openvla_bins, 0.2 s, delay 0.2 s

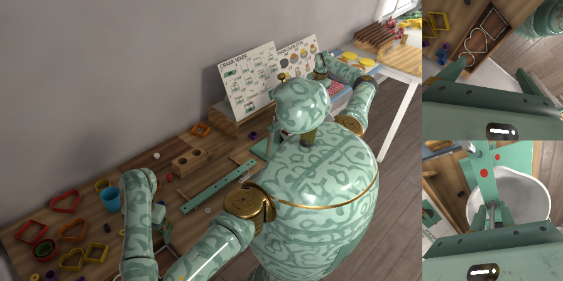R 513 -211 1647, -1 76 65, 67 48 -56, 30. L -182 270 957, 0 77 64, 95 19 -23, 110. Base. Camera 1943, 0 -76 -65

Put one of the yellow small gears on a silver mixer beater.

128 109 112 128 128 128 70 128 128 128 128 128 128 255 128 128 128
